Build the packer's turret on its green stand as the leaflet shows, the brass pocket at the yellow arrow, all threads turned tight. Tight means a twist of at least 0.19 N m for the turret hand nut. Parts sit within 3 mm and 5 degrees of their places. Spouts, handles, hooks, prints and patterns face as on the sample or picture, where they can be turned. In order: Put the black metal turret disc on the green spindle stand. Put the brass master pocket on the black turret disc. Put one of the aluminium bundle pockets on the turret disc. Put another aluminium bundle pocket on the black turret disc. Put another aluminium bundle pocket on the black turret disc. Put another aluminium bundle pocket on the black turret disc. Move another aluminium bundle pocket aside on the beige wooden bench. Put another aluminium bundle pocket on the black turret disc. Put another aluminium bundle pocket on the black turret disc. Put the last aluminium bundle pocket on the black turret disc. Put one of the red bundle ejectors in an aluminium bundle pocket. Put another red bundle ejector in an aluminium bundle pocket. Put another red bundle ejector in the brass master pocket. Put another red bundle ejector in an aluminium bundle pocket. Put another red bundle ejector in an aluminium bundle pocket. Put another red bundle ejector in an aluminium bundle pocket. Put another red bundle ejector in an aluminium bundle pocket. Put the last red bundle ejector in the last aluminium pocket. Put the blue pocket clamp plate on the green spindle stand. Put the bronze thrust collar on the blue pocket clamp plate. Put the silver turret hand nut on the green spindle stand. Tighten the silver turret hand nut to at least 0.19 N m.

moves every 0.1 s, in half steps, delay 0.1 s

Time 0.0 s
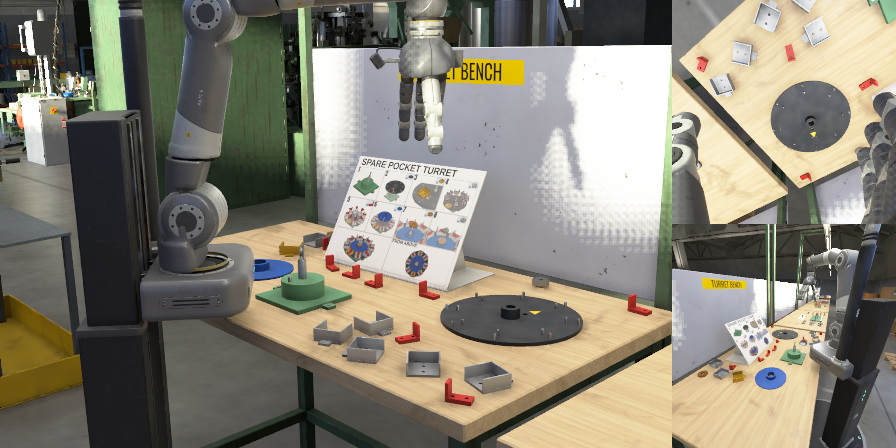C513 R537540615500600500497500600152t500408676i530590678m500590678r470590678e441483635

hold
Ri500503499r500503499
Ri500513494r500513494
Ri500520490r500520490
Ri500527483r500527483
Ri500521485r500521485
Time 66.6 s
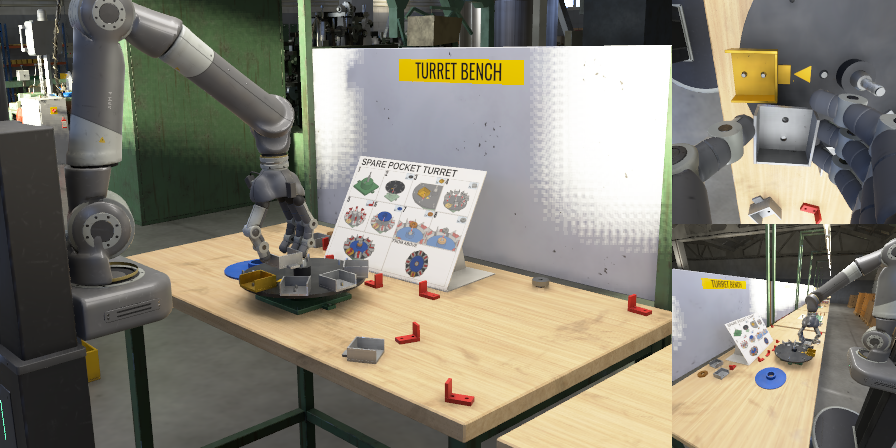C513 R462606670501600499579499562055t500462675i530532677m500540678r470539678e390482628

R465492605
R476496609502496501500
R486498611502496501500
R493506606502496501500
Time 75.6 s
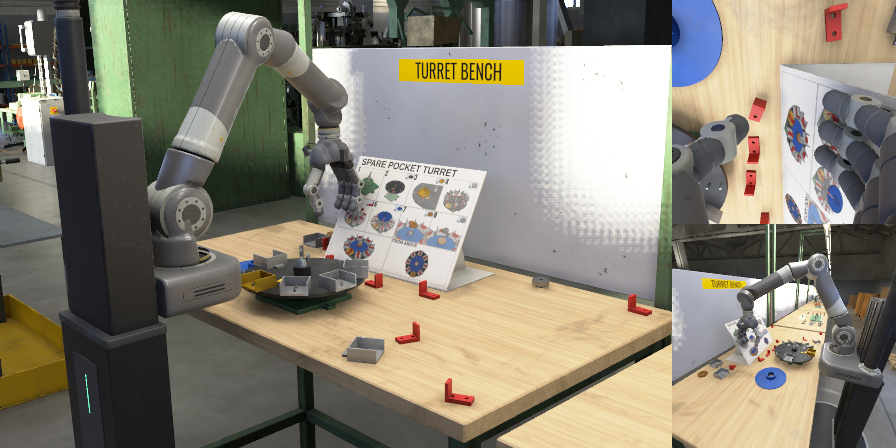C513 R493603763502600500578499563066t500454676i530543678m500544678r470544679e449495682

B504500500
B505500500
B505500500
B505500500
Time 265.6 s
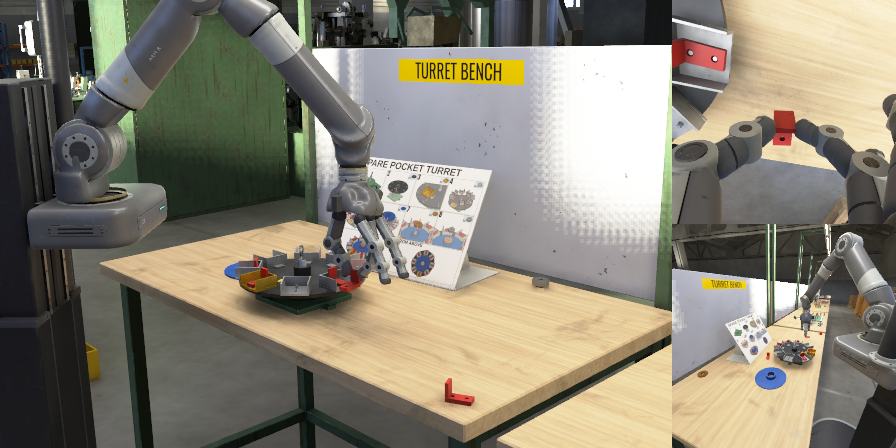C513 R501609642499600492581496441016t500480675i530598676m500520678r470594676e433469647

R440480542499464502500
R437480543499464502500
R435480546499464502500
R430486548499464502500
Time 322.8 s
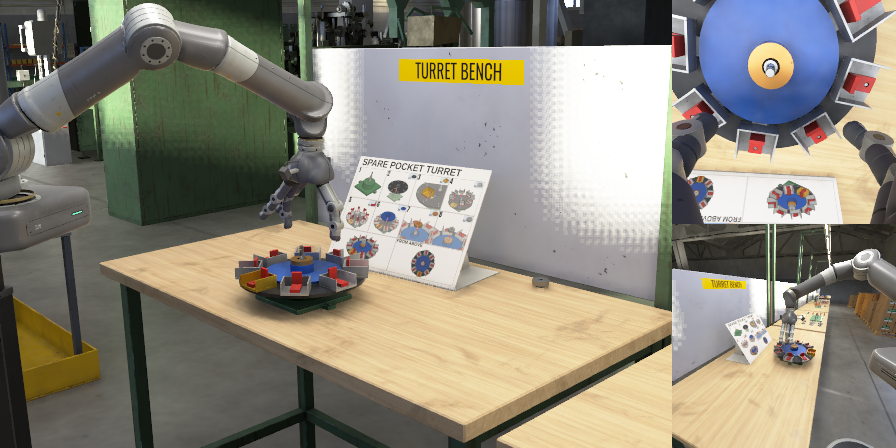C513 R480601701495600503422494563117t500426677i530621661m500566678r470624657e408493645

R510518516500494500500t500507499m500488500
R505514504500498500500t500508499m500488500
R499504502t500509500m500488500
Rt500509500m500488500
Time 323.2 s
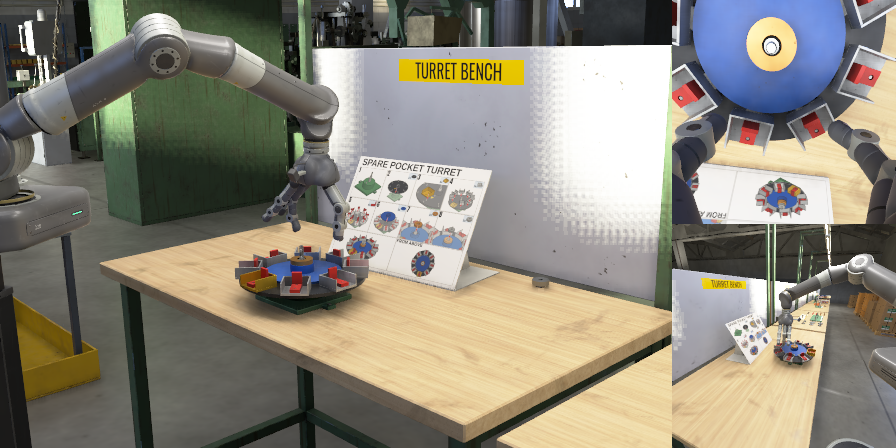C513 R482603705495600503419494558094t500434676i530621661m500551678r470624657e411498649

Rt500510500m500488500
Rt500510500m500488500
Rt500510500m500495500 B505500494
Rt500511500m500495500 B517500480
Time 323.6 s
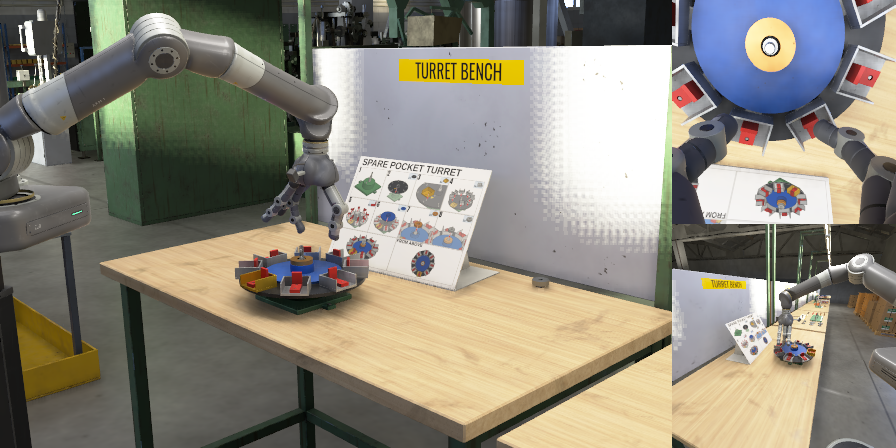C513 R482603705495600503419494558069t500445676i530621661m500537678r470624657e411497649

R504500495t500512500 B533499461
Rt500512500 B545498446
R507502490t500511500 B549497441
Rt500502500i500503497m500494499r500499501 B547498445
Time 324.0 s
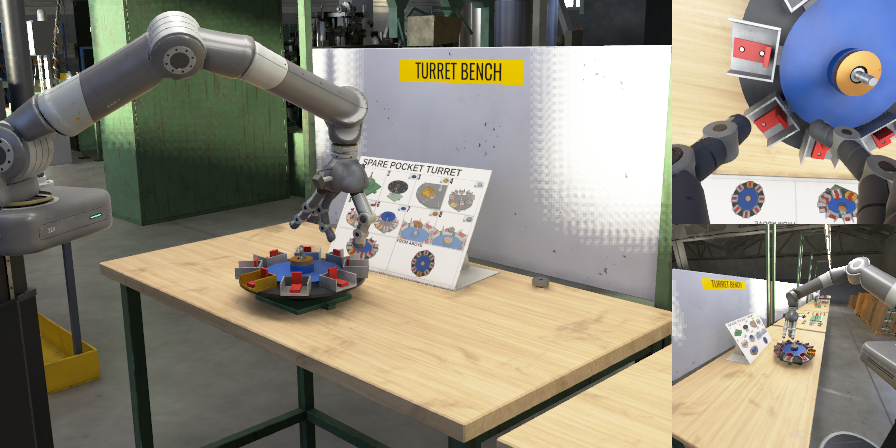C513 R502603677495600503427494568053t500458676i530621661m500534678r470624657e422497635

Rt500503500i500504496m500499500r500501500 B538498457
Rt500503499i500504496m500496499r500500501 B523499473
R496498505t500502500m500502500r500500499 B509500491
R493496510t500503500i500503497r500500499 B506500503
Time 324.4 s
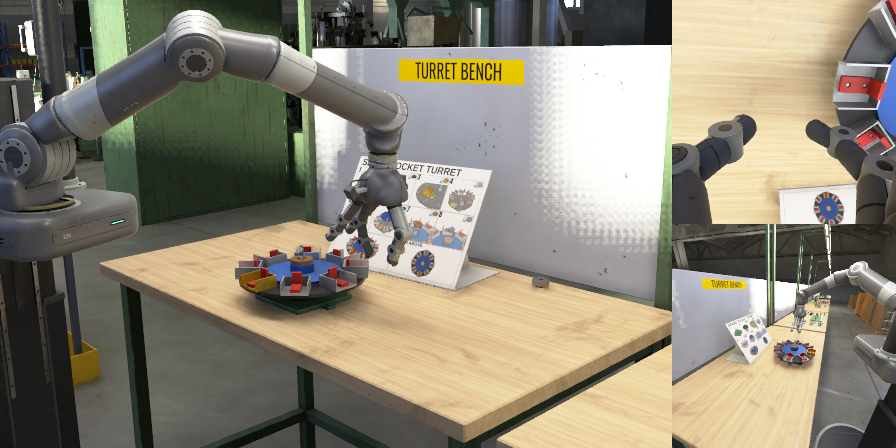C513 R517604649495600505435493576045t500462676i530620661m500531677r470624658e433498613

Rr500501499 B514500508
Ri500503497 B525500511
Ri500503497 B534500513
Ri500506494 B541500516
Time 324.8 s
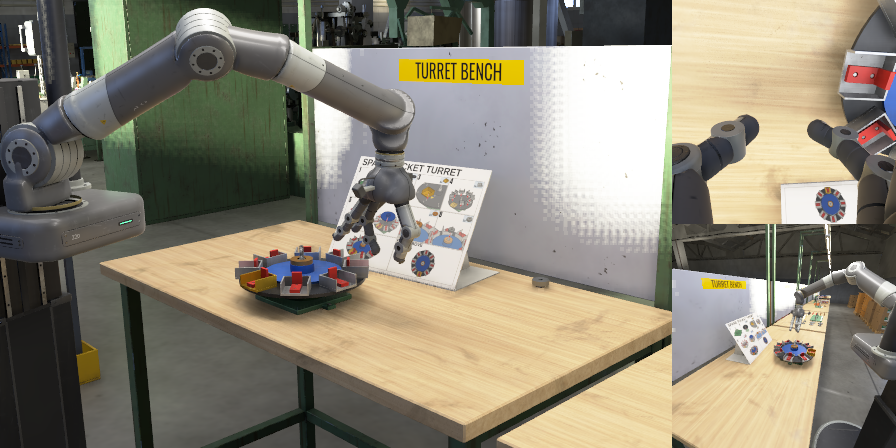C513 R522603650496600504433494574045t500464676i530618663m500533678r470625657e439497612

B547500519
B554501522
R503502499 B560501524
B563501524
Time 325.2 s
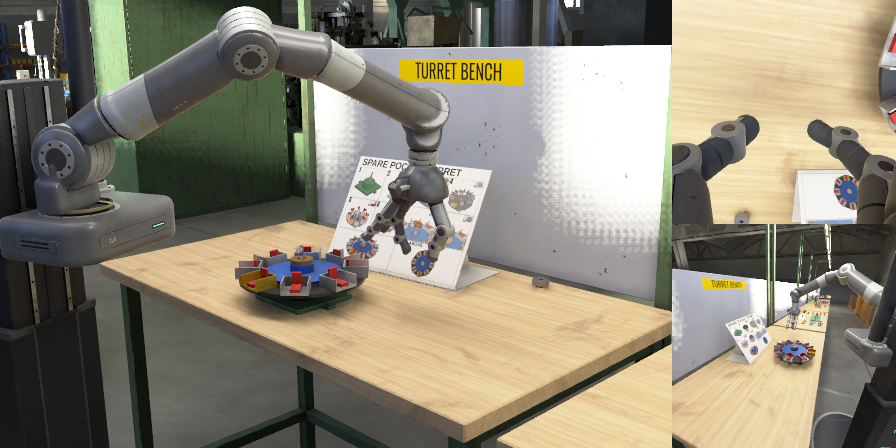C513 R540603650495600504429494570045t500464676i530619662m500533678r470625657e458497607

R500500500 B566501525
B569502527
B570502527
B569502526
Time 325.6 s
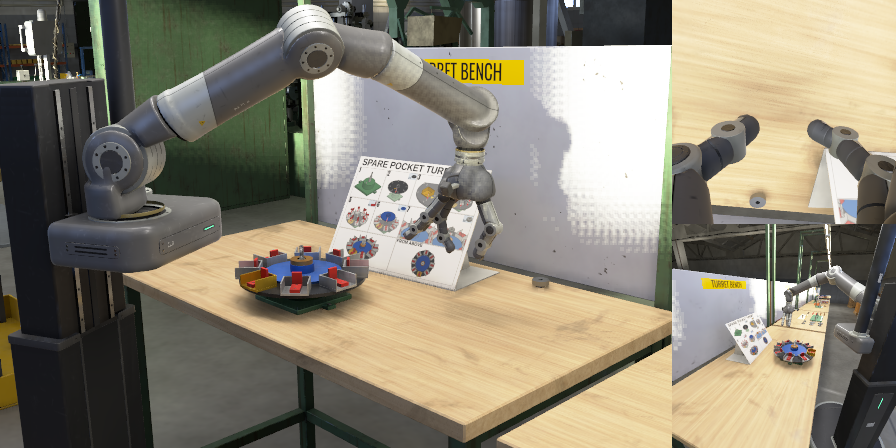C513 R564603651495600504424494564045t500464676i530619662m500533678r470625657e485497602

B566501524
B563501524
B559501523
B555501522
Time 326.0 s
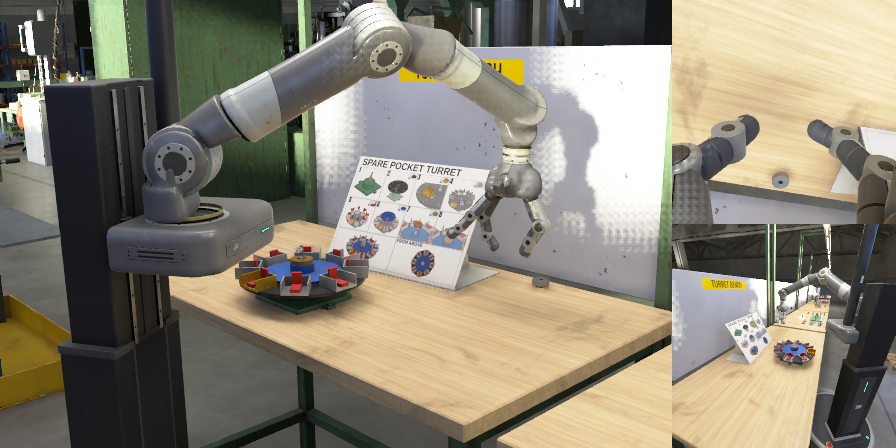C513 R587603653495600503419494558045t500464676i530619662m500533678r470625657e513497598

B549501519
B541501516
R498498499 B533501512
B525500509
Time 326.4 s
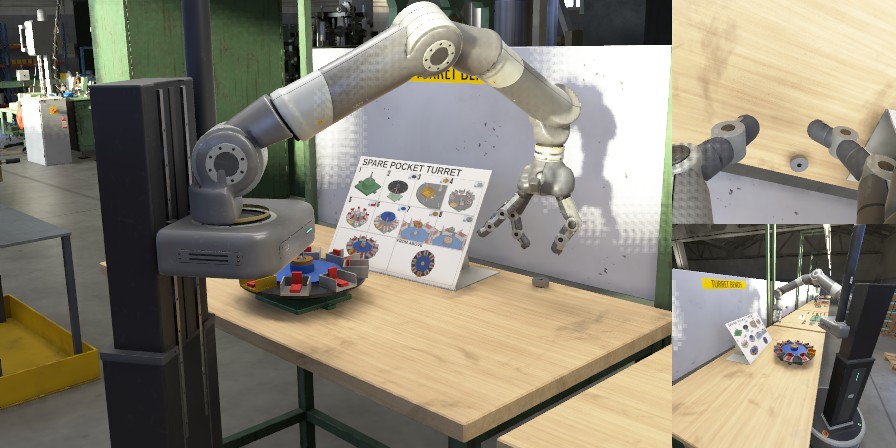C513 R603603657494600503416494554045t500464676i530619662m500533678r470625657e534497597

B517500505
B508500503
hold
hold
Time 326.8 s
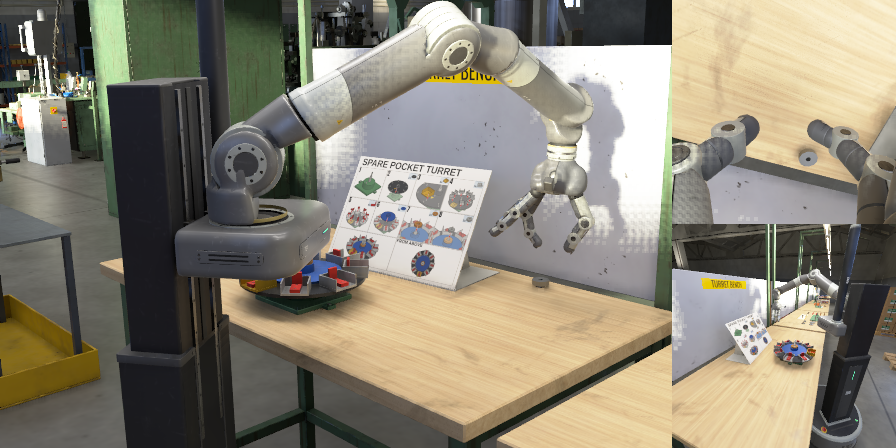C513 R609603657494600503415494553045t500464676i530619662m500533678r470625657e541497597

hold
hold
hold
hold
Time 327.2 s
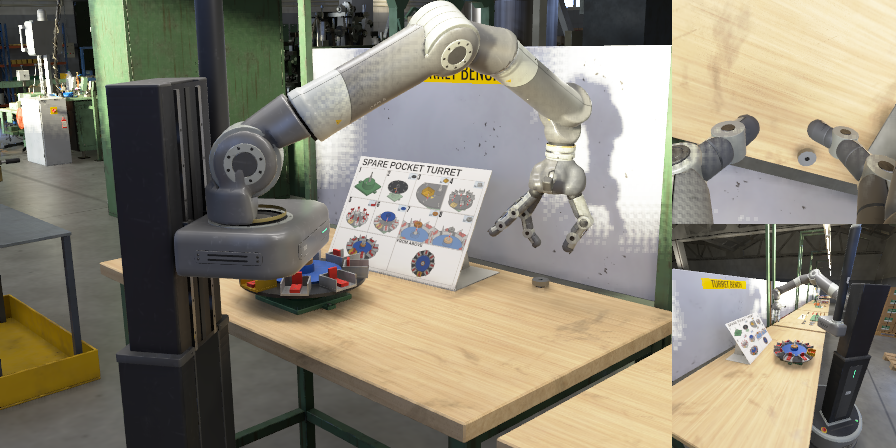C513 R608603658495600503415494553045t500464676i530619662m500533678r470625657e541497597

R501486503
R502476510
R503488535500492500500
R506510561499484497500
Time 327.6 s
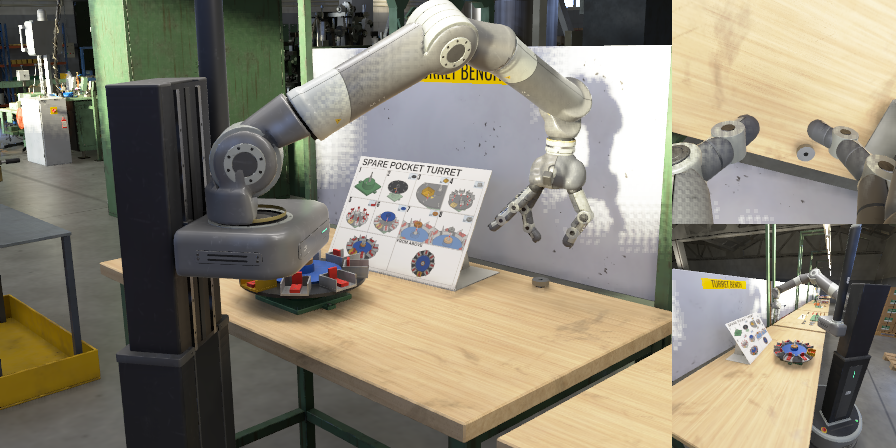C513 R608600659495600503415494552045t500464676i530619662m500533678r470625657e541497598

R512534577497478496500
R512548581497472496500
R510552585500470496500
R510552585500468496500
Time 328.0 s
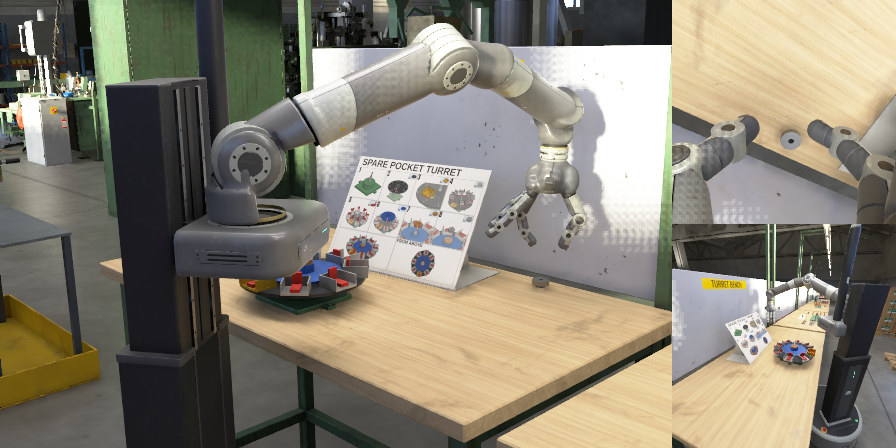C513 R611608676496600501407496535045t500464676i530619662m500533678r470625657e543506610

R511552583500468496500
R512554577501472494500
R509556560501478494500
R506554538500484496500
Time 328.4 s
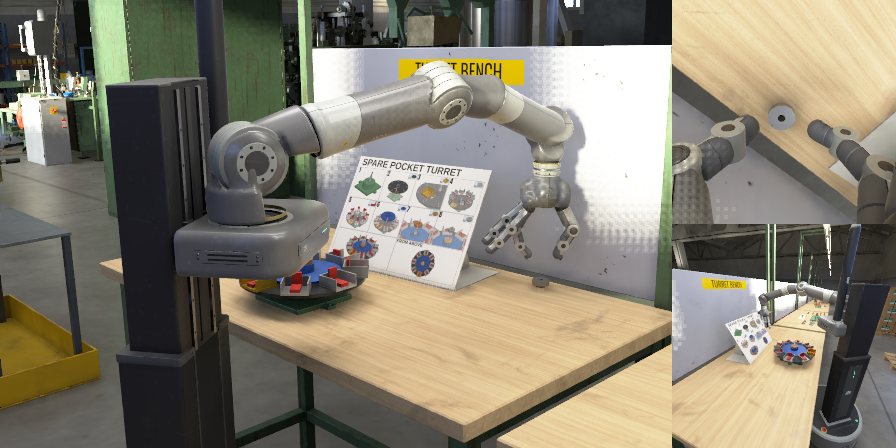C513 R613620693498600500401498514045t500464676i530619662m500533678r470625657e544523627

R506544520502490496500
R503530508
R502514501
R500504500500500500500
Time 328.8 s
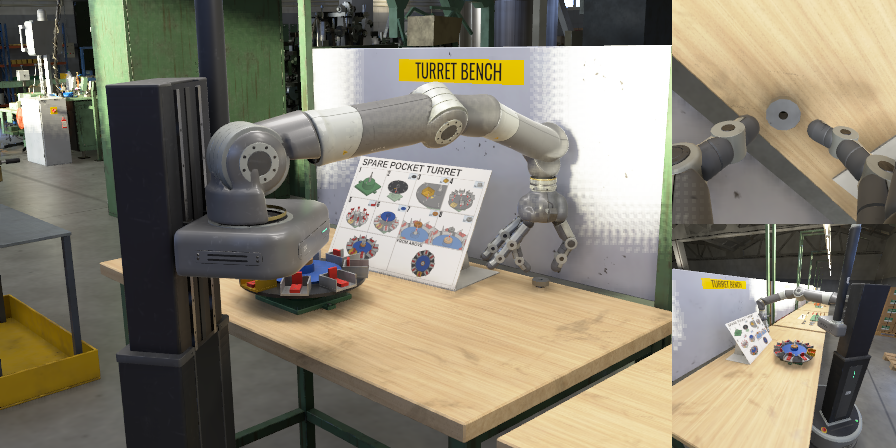C513 R614628697500600500400500508045t500464676i530619662m500533678r470625657e543533633

R500500500
hold
hold
hold
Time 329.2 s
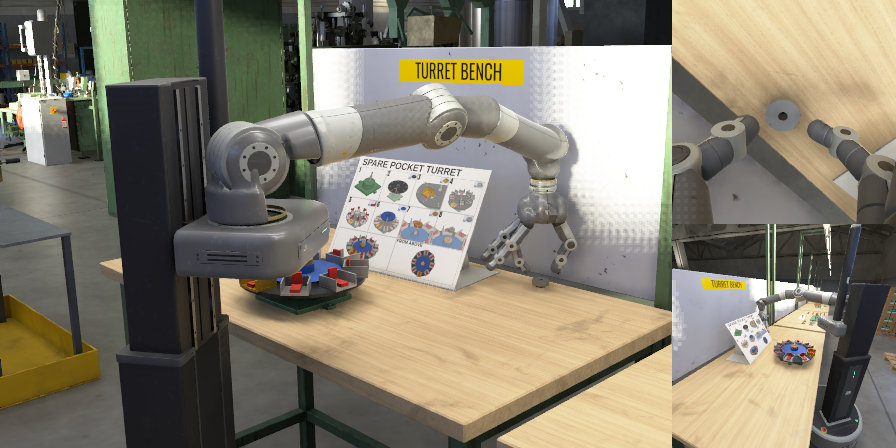C513 R614628697500600500400500508045t500464676i530619662m500533678r470625657e543534634

R500520500
R500538500
R502538501
R502522501
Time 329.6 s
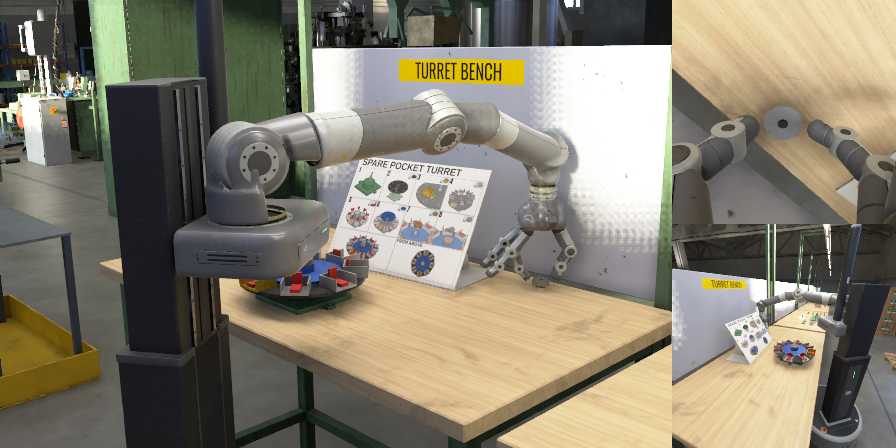C513 R614634697500600500400500508045t500464676i530619662m500533678r470625657e543537634

R498510499
hold
hold
hold
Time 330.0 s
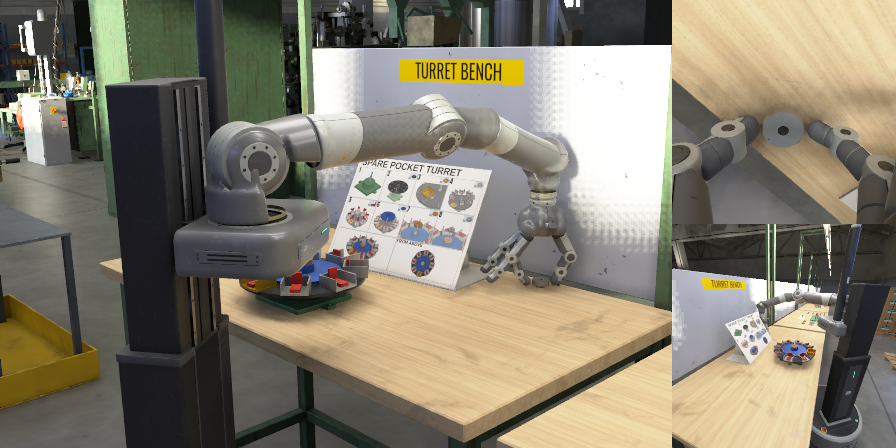C513 R614636697500600500400500508045t500464676i530619662m500533678r470625657e543539635

Rt500505500m500496500
hold
Rt500505500m500496500
Rt500505500m500496500
Rt500505500m500496500
Rt500500501m500501500
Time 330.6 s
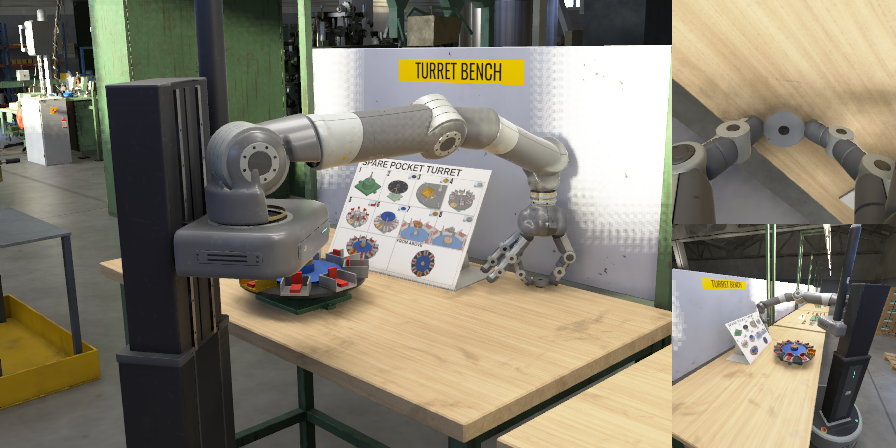C513 R614636697500600500400500508035t500470676i530619662m500528678r470625657e543539635

Rt500506498i500504496m500490497r500497503
Rt500513495i500501499m500479493r500494505
Rt500519493i500497502m500471489r500493506
Ri500495504m500473490r500492506
R500492500t500518494i500495503m500472490r500492506
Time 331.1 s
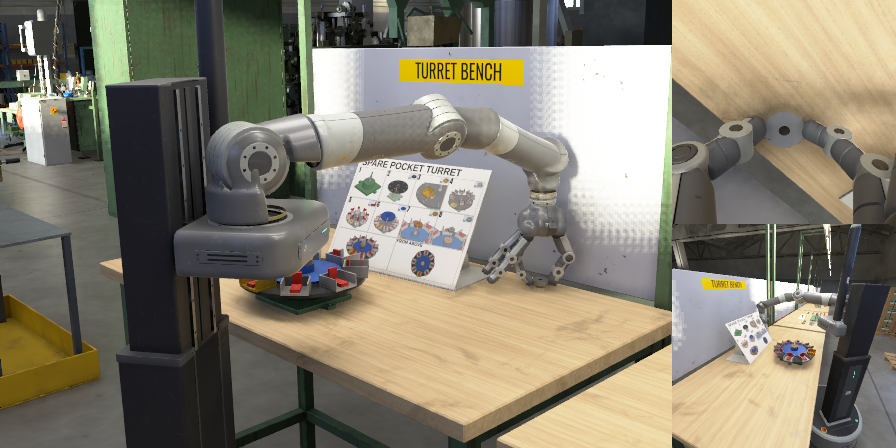C513 R614636697500600500400500508031t500472675i530615665m500526677r470620661e543539635

R500478500i500497502r500492506
R497462492i500498501r500492505
R491448478m500472489r500492505
R482448458r500492505e513420442
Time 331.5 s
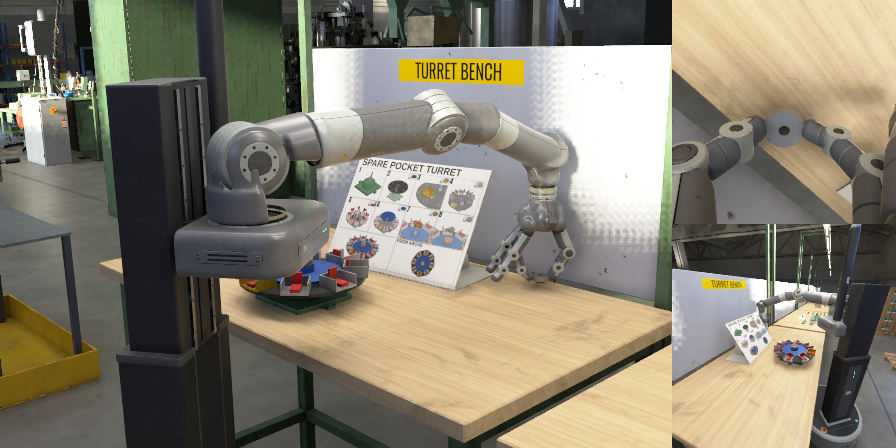C513 R614632697500600500400500507031t500472675i530606672m500526677r470610668e543535633

R472458438500496500500i500504498r500492505e512412419
R464470423500494500500r500492504
R459476411499494502500
R452482406501494503500
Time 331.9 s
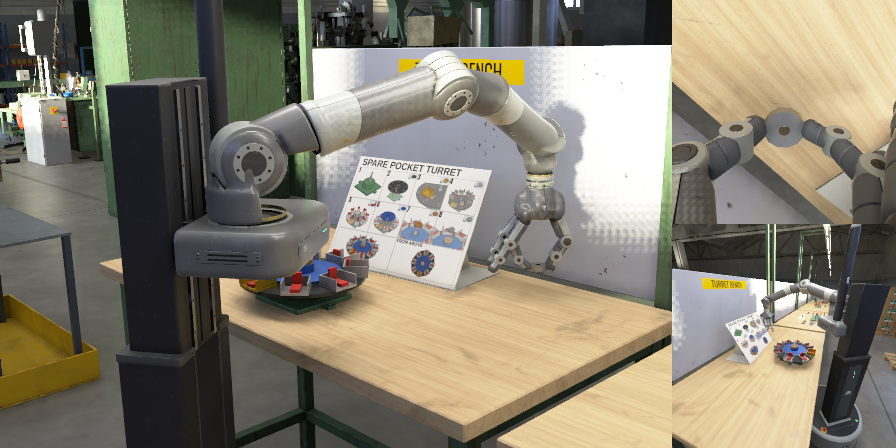C513 R608623685501600500400501505031t500472675i530606671m500526677r470600674e545516617

R448486406501492503500i500499501r500497501
R442486408499492502500
R431484418499492502500
R422482427499492502500i500501499
